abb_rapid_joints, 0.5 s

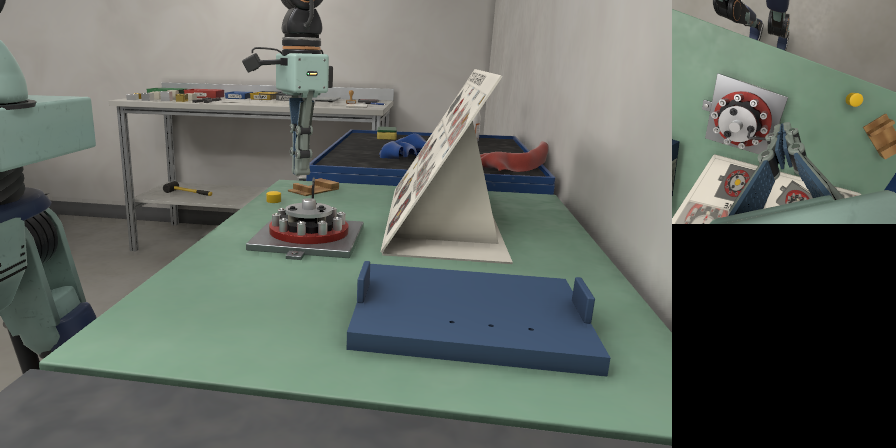R joints -44 34 -12 108 11 39 -7, 416 263 956, -1 0 -100, -54 84 0, 0. Torso joints 437. Base. Camera 623 -681 1137, -14 95 -29, 99 15 2
MoveAbsJ [-43.7,34.4,-11.8,108.4,10.6,38.7,-7.3], vmax, fine, tool0;
g_MoveTo 0.4;
Set_torso [437.2];
Set_base [0.0,0.0,0.0];

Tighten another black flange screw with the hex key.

MoveAbsJ [-38.6,34.6,-7.0,104.4,0.9,45.9,-36.0], vmax, fine, tool0;
g_MoveTo 22.0;
